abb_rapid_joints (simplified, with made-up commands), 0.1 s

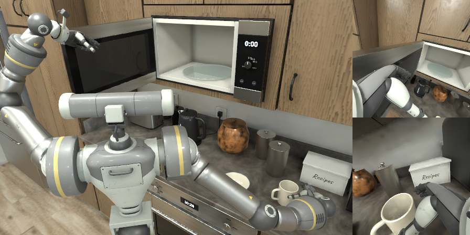R joints -46 42 64 55 128 -59 -21, 140 -731 94, 72 43 -55, 51 -86 0, 81, tips 13 -18 99, 17 96 100, 3 98 100, -10 98 98, -24 96 80. L joints 125 43 -50 96 -74 90 -91, 366 84 747, 0 -77 -63, -100 1 -1, 81, tips 13 10 103, 18 -89 104, 3 -89 105, -11 -90 102, -24 -88 86. Torso joints 371. Camera -664 -98 930, 89 -11 -45, -14 -99 -4
T_ROB_R: MoveAbsJ [-46.2,41.6,63.7,55.2,127.9,-58.7,-20.8], v10, fine, tool0;
T_ROB_R: g_MoveTo 80.6;
T_ROB_R: Set_thumb [12.5,-18.2,99.0];
T_ROB_R: Set_index [17.3,96.1,99.9];
T_ROB_R: Set_middle [3.5,98.0,100.2];
T_ROB_R: Set_ring [-10.2,97.6,97.6];
T_ROB_R: Set_little [-23.7,95.9,79.8];
T_ROB_L: MoveAbsJ [124.8,43.0,-50.3,96.3,-73.9,89.5,-90.5], v10, fine, tool0;
T_ROB_L: g_MoveTo 80.6;
T_ROB_L: Set_thumb [12.6,10.3,103.3];
T_ROB_L: Set_index [17.8,-89.0,104.3];
T_ROB_L: Set_middle [3.3,-89.5,105.3];
T_ROB_L: Set_ring [-10.6,-90.1,102.1];
T_ROB_L: Set_little [-23.6,-87.9,85.7];
Set_torso [370.8];

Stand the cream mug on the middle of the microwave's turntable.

T_ROB_R: MoveAbsJ [-44.3,40.2,61.3,58.3,126.4,-55.6,-20.0], v200, fine, tool0;
T_ROB_R: Set_thumb [12.5,-21.2,97.0];
T_ROB_R: Set_index [17.3,95.1,100.9];
T_ROB_R: Set_middle [3.5,97.0,101.2];
T_ROB_R: Set_ring [-10.3,95.6,99.7];
T_ROB_R: Set_little [-23.7,94.8,80.9];
